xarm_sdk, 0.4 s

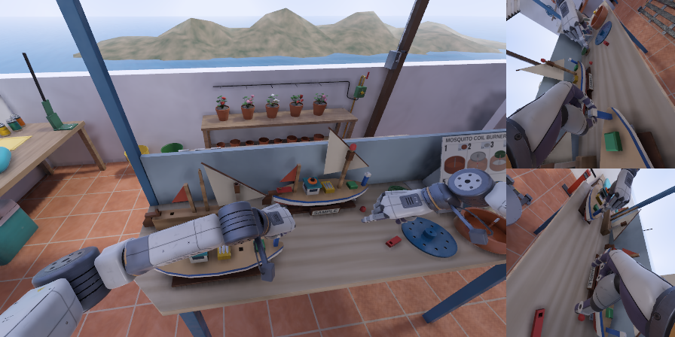R 468 -450 139, 34 -7 -94, 17 98 -1, 60, tips 15 -4 124, 15 98 125, 7 44 74, -10 40 66, -22 39 59. L 469 -126 133, 35 -3 -94, -26 96 -13, 1, tips 11 -35 123, 19 -58 126, 7 -43 64, -9 -41 57, -19 -37 58. Base. Camera 135 -11 641, 78 -11 -61, -13 -99 0
right.set_servo_cartesian([467.7, -450.2, 139.1, -179.6, 20.0, 170.0])
right.set_gripper_position(527)
right.move_thumb(14.9, -3.8, 124.3)
right.move_index(14.6, 97.9, 125.1)
right.move_middle(6.6, 43.6, 73.9)
right.move_ring(-9.9, 40.4, 65.9)
right.move_little(-21.5, 39.3, 59.1)
left.set_servo_cartesian([469.1, -125.9, 133.4, -172.1, 18.8, -162.2])
left.set_gripper_position(10)
left.move_thumb(10.9, -34.6, 123.2)
left.move_index(19.3, -58.0, 125.7)
left.move_middle(6.5, -43.4, 64.4)
left.move_ring(-9.4, -41.1, 57.5)
left.move_little(-19.2, -37.0, 58.2)
base.move(0.0, 0.0, 0.0)

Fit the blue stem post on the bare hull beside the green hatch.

right.set_servo_cartesian([468.4, -450.6, 138.7, -179.6, 19.9, 170.0])
right.set_gripper_position(533)
right.move_thumb(14.9, -3.8, 124.6)
right.move_index(14.9, 98.4, 124.9)
right.move_middle(6.6, 43.6, 73.5)
right.move_ring(-10.0, 40.6, 66.0)
right.move_little(-21.0, 38.7, 58.2)
left.set_servo_cartesian([469.8, -125.5, 130.8, -172.3, 18.7, -162.2])
left.set_gripper_position(0)
left.move_thumb(14.5, -45.3, 120.2)
left.move_index(19.4, -46.9, 121.0)
left.move_middle(6.5, -43.5, 64.3)
left.move_ring(-10.4, -40.3, 57.6)
left.move_little(-19.2, -36.0, 59.2)
base.move(0.0, -0.1, 0.0)
